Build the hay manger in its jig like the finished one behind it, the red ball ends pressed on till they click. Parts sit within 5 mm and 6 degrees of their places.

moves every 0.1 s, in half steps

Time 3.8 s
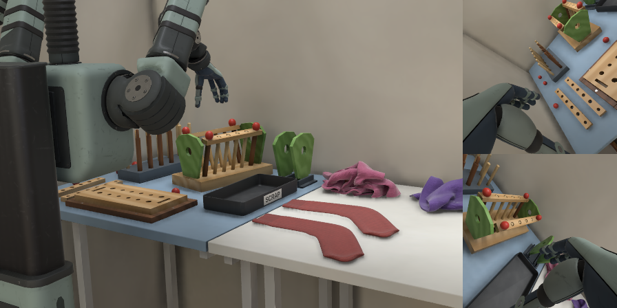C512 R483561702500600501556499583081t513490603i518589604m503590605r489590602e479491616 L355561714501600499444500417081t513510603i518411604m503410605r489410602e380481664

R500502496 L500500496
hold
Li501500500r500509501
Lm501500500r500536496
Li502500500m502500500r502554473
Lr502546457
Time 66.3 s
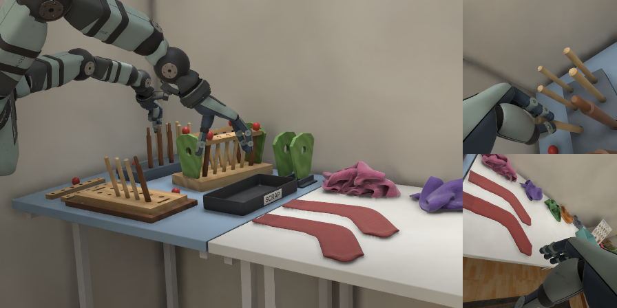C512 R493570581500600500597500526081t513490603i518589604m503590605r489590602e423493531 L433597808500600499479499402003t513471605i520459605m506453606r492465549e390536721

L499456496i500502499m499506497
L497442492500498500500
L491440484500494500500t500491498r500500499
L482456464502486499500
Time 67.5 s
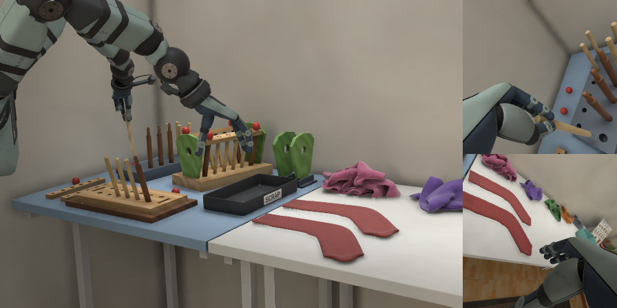C512 R493570581500600500597500526081t513490603i518589604m503590605r489590602e423493531 L413582769506600508540505408002t513470604i520459605m505452606r492464547e391494695

L461504395501454494500
L465504393500454493500
L471504391500454493500
L475504391500454493500
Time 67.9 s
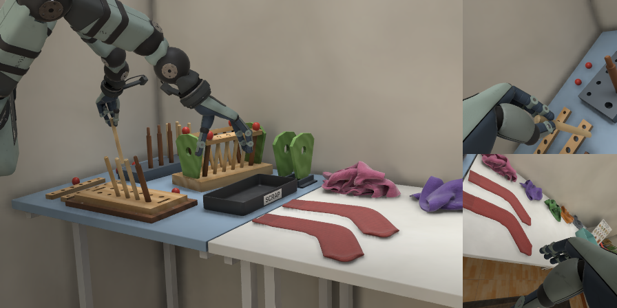C512 R493570581500600500597500526081t513490603i518589604m503590605r489590602e423493531 L406581746508599512568503427002t513470604i520459605m505452606r492464547e390487684

L480506390499454491500
L486506388500456490500
L490506388500456490500
L493506388498454490500
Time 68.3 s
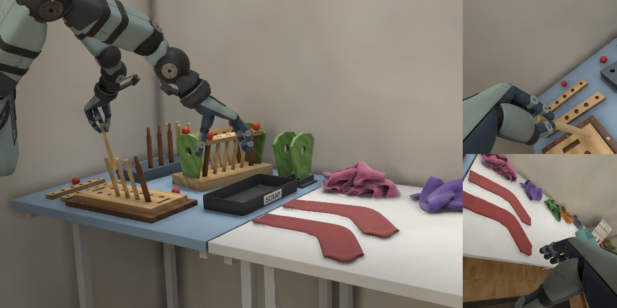C512 R493570581500600500597500526081t513490603i518589604m503590605r489590602e423493531 L403581723511598517589498454002t513470604i520459605m505452606r492464547e388483676

L493506388498454490500
L494508390498456490500
L496516396496458488500
L498526416496466491500
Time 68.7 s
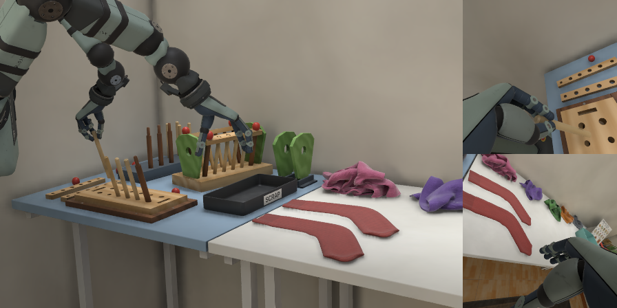C512 R493570580500600500597500526081t513490603i518589604m503590605r489590602e423493531 L402583701513597521598490483002t513470604i520459605m505452606r492464547e384480675

L500538458497482495500
L503542491496494498500
L503526501497498499500
hold
